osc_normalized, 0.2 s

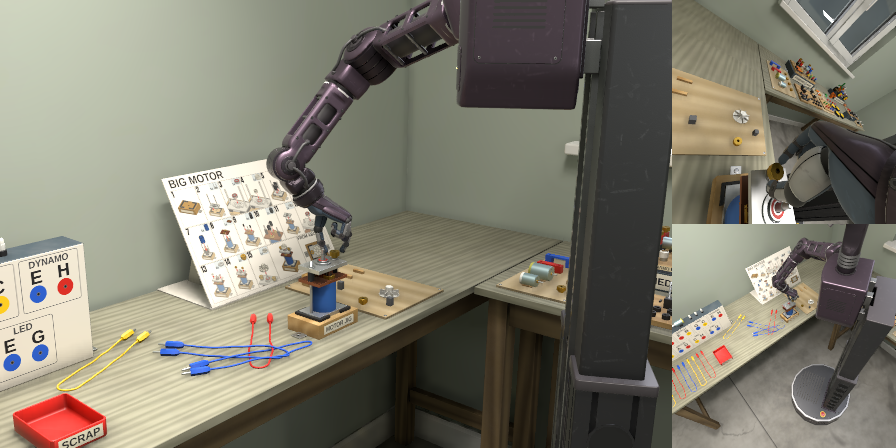R 372 -308 156, 0 0 -100, -92 -39 0, 14, tips 13 21 104, 13 56 105, 5 38 53, -8 36 47, -19 35 43. Base. Camera 66 1108 599, 20 -94 -26, -98 -21 0

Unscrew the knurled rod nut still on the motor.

[0.001, 0.004, -0.001, 0.001, 0.004, -0.709, 0.65, 0.000, 0.000, 0.000, 0.000, 0.009, 0.001, 0.000, -0.006, 0.007, 0.000, -0.007, 0.007, -0.001, 0.000, 0.007, 0.000, 0.000, 0.000]
